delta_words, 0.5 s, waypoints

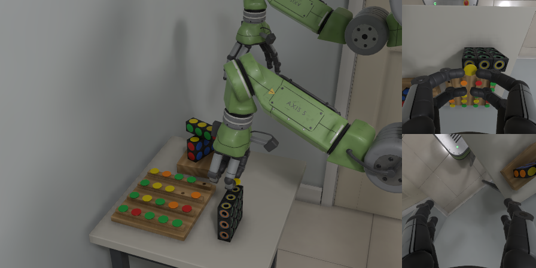R 132 552 1239, 0 100 0, -88 0 -48, 126, tips 18 -74 147, 18 74 147, -18 74 147, -18 -74 147. L 42 632 847, -13 99 4, -38 -1 -92, 17, tips 18 18 130, 18 -15 130, -18 -11 129, -18 10 129. Base. Camera 1518, -1 52 86, 100 2 0

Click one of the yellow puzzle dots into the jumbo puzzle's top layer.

R down 1 tipaway 0m500500500 L down 16 away 2 tipnear 3 tipleft 1 close 15t500497499i500504498m500500500r500500500 B500499500
